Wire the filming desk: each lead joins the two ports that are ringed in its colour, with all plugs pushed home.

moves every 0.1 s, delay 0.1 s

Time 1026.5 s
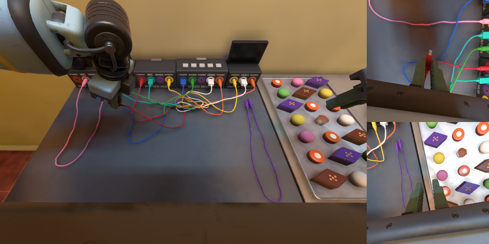C555 R585561306500594534600500501019e642527238 L441579324469594515544500590011e391518285 E500555

L453499527501537501500
L453500526500538501500
L453500526500538501500
L453500525500537501500
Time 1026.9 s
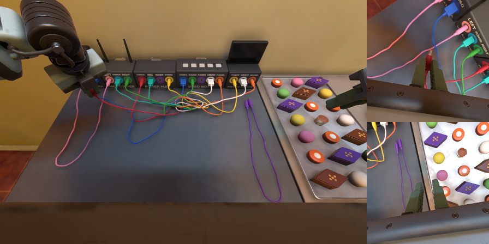C555 R585562306499594534600500501019e642527238 L421579335482594529585500553011e374522271 E500555

L453500525500535501500
L453501525500532501500
L455506527500527501500
L458514528500522501500
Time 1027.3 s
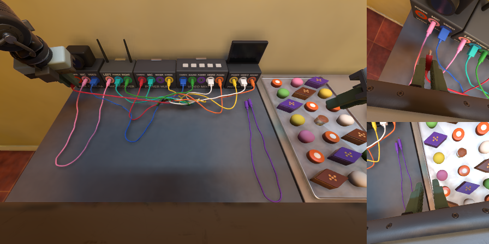C555 R585562306499594534600500501019e642527238 L404580345495594534599500516011e365527261 E500555

L467525528500515501500
L477532526500510501500
L488529520
L495522513
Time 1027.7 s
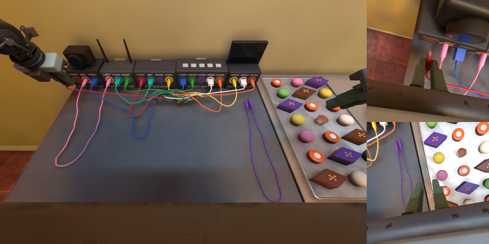C555 R585562306500594534600500501019e642527238 L394591355500594534600500500011e367532264 E500555

L499512506
hold
hold
L502501500500501500500
L502501502
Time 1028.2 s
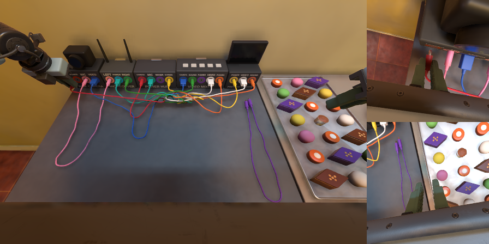C555 R585562306500594534600500501019e642527238 L393594357500594535600500500011e367533265 E500555

L502501504
L502500504
hold
L500500500
